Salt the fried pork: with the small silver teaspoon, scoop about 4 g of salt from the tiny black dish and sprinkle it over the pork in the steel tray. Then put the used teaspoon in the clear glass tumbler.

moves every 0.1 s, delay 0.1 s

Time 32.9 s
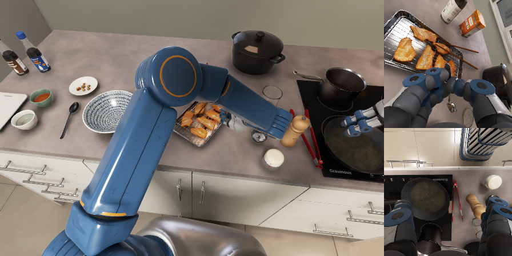C554 R621608320500600500402500518115t500428616i515570617m485570617e593535251 L538640360461559571531436570000t500509607i515492612m485492612e497565314

L529501479500506512500
L520503486500504509500
L512502492500503506500
L505501497
hold
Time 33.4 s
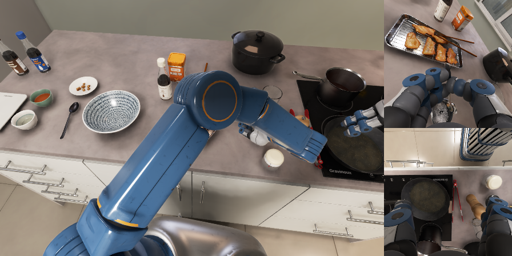C554 R621608320500600500402500518115t500428616i515570617m485570617e593535251 L550640351458552574547443567000t500509607i515492612m485492612e508569309

hold
L499507501501500500500t500497498
L499514502e502511504
L499514502
L498512502499499499500
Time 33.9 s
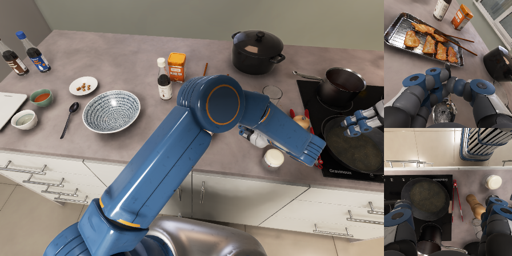C554 R621608320500600500402500518115t500428616i515570617m485570617e593535251 L550644352458552575547442567000t500509607i515492612m485492612e509572309

L497511500497497495500
L496511497493493491500
L495511492487489485500
L495512488482486481500
L497510489478484481500
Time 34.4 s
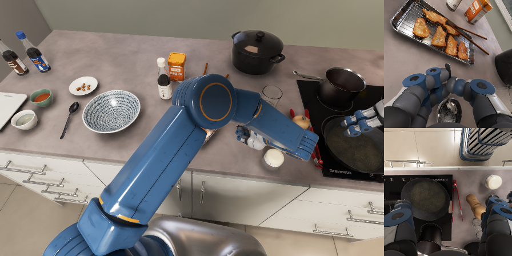C554 R621608320500600500402500518115t500428616i515570617m485570617e593535251 L548650351459565563532445577000t500509607i515492612m485492612e505574313

L500507493475484483500e473509519
L501505497473486485500e474515519
L499504499472487486500e476519518
L498504500472487486500
L498506500472489485500
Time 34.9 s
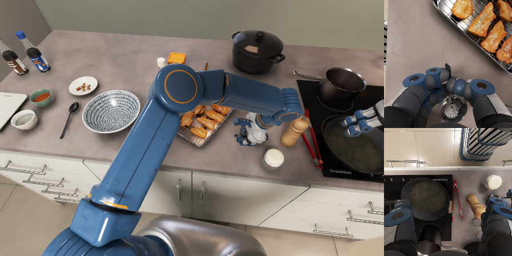C554 R621608320500600500402500518115t500428616i515570617m485570617e593535251 L548654347473595513493485599000t500509607i515492612m485492612e491579323

L498506500471490485500
L498505501471491485500
L498504501472492485500
L497503500474494484500
L496500501479496482500
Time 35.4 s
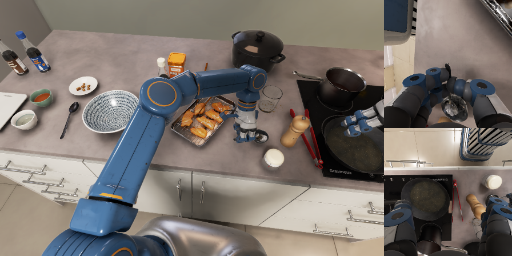C554 R621608320500600500402500518115t500428616i515570617m485570617e593535251 L547657348503590457479542588000t500509607i515492612m485492612e481595329

L495497503484497480500
L495497502488499483500
L497498502492500487500
L499499501496500493500
hold
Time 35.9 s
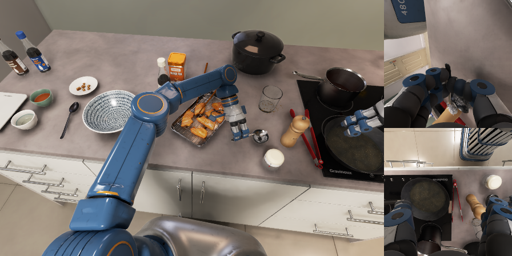C554 R621608320500600500402500518115t500428616i515570617m485570617e593535251 L545657349531568434495571570000t500509607i515492612m485492612e474607331

hold
hold
hold
hold
hold
